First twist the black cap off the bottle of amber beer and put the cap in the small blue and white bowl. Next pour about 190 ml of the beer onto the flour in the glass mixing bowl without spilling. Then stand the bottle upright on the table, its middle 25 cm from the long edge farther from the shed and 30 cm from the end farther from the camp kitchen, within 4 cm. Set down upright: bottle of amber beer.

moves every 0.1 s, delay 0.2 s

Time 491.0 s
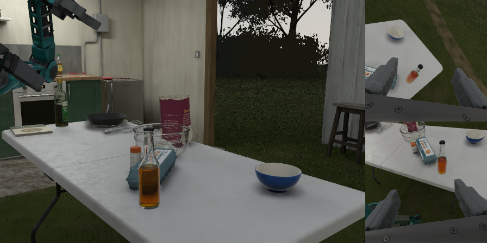C511 R421515423532552579593498464094e395546336 L431475527582549470481473406094e374514576

hold
L504504500
L511511500501501499500
L522521500
L532531501502501498500
L539540500502502497500
L542545499502502497500
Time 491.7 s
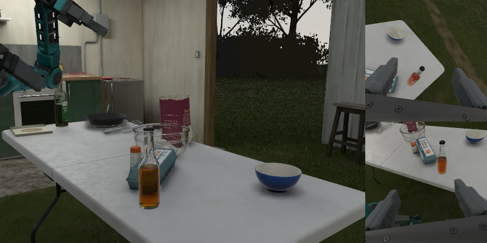C511 R421515423532552579593498464094e395546336 L438482527582548470480475405094e377519576

L540548498503502496500
L537549496504502496500
L533552494503502496500
L529554492503502496500
L523556489504502496500
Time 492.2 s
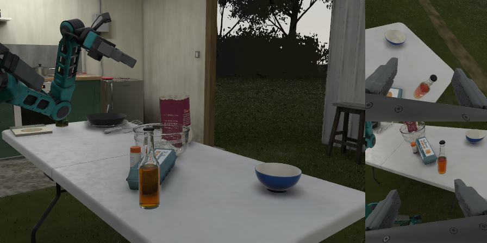C511 R421515423532552579593498464094e395546336 L461511526584543468474482405094e386551565

L517558487504503496500
L510559484504503496500
L503559481503502496500
L495557479503503496500
L489556477504503496500
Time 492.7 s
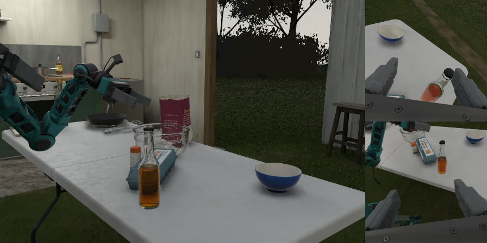C511 R421515423532552579593498464094e395546336 L470540519586539467468490406094e377571553

L483553476504502496500
L480548476503502496500
L482538481502502497500
L487525487
L493514493501501500500
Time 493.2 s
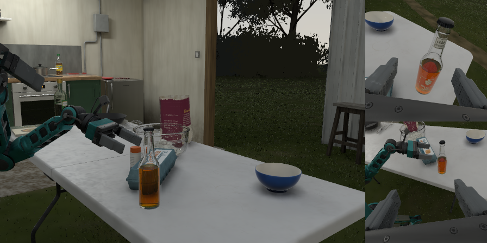C511 R421515423532552579593498464094e395546336 L462569506587535465464499407094e351584536

hold
L500501500
hold
hold
L503501499
L507504497
